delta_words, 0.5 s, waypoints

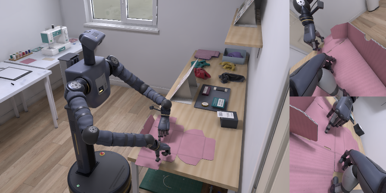R 102 1067 1105, 17 98 -13, 66 -2 75, 29, tips 16 16 107, 16 77 108, 6 44 74, -10 40 66, -21 39 60. L 105 1073 1322, 1 100 0, 24 -1 97, 73, tips 15 12 123, 15 -107 123, 6 -44 75, -10 -40 66, -21 -39 60. Base. Camera 1085, 0 50 87, 100 1 0

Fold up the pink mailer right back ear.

R right 45 down 5 near 9 tipaway 1 cw 4 tipright 6 open 1t500500500i500500500m500499500r499500499l500500500 L left 1 down 16 away 2 tipaway 0 close 15t499495501i501496498m500500500r499500501l501500501 B500500500
